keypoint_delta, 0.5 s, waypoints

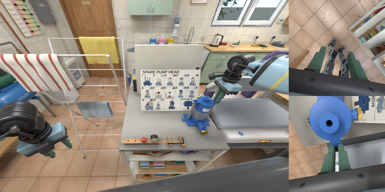R 411 370 415, 0 100 0, -3 0 100, 9. L -338 425 166, 1 100 1, 80 -1 60, 48. Base. Head -8 40. Camera 566, 0 64 77, 100 0 0

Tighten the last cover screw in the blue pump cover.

R499500500481500520518500481 L500500500500500500500500500 B500500500
